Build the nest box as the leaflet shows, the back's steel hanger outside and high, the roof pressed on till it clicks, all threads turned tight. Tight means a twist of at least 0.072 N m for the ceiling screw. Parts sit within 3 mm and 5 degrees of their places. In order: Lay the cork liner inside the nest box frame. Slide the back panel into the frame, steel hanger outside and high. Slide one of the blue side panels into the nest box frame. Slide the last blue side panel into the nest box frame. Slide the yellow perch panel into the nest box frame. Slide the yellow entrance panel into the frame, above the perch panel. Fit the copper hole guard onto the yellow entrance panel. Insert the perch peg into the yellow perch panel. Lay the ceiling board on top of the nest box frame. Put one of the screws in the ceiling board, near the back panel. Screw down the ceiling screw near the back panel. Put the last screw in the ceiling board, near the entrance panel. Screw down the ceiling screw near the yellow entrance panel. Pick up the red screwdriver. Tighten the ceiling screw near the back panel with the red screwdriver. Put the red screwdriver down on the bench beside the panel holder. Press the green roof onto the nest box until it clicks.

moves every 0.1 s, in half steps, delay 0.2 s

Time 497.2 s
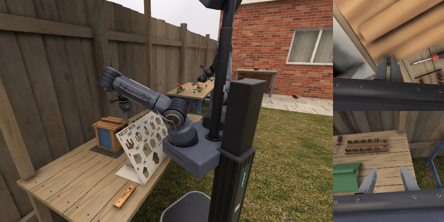C521 R560573608432564535545500589050e591494521 L424616504500600500456500590007e431533430

L501498498500606500500
L501498498500606500500
L501498498500606500500e491522495
L501498498500608500500
L501498498500600500510
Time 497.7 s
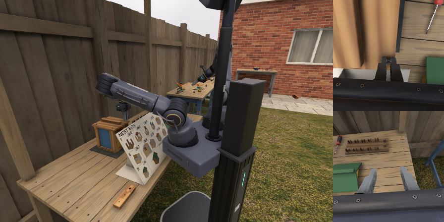C521 R560573608432564535545500589050e591494521 L424616504500600500554500584007e429538428

L501498498500562500508
L501498498500520500500
hold
hold
L501500498500500500500
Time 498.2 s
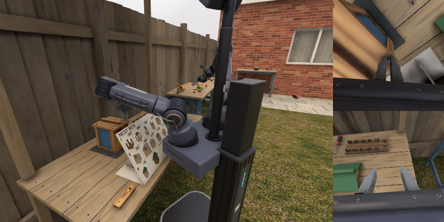C521 R560573608432564535546500589050e591494521 L424616504500600500595500531007e428542427

hold
hold
hold
L503498499500454500500e501500504
L503498499500410500500
L501498498500394500500
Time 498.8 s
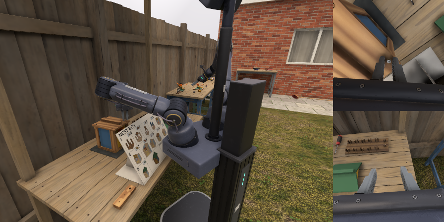C521 R560573608432564535545500589050e591494521 L424616504500600500594500535015e428542427

L501498498502394501500e507482504
L501498498502394501500
L501498498500392500500
L501498498500394500500e508484509
L503498499500392500500
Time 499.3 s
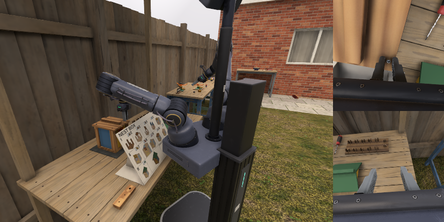C521 R560573608432564535546500589050e591494521 L424616504500600500520500598015e429537428

L501498498500392500500
L501498498500394500500e510484509
L501500498500394500500
L501500498500390500500
L501498498500394500500e511482510
